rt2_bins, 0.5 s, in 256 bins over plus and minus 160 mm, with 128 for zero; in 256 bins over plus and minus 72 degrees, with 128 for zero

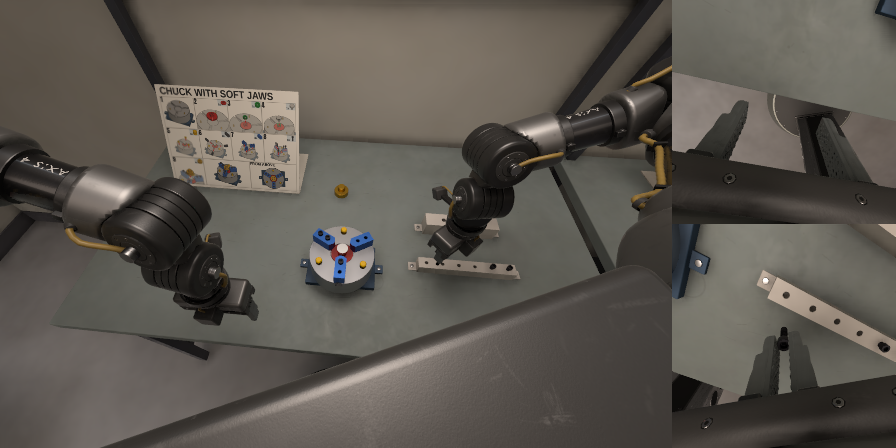R 334 -348 942, 0 0 -100, 30 -95 0, 11. L 333 120 972, 0 0 -100, -38 -92 0, 69. Base. Head -17 56. Camera 120 -22 1512, 54 -17 -83, -30 -96 0

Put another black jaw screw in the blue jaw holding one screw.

0 145 228 156 128 128 91 254 128 128 128 128 128 128 94 128 128 128 128 128
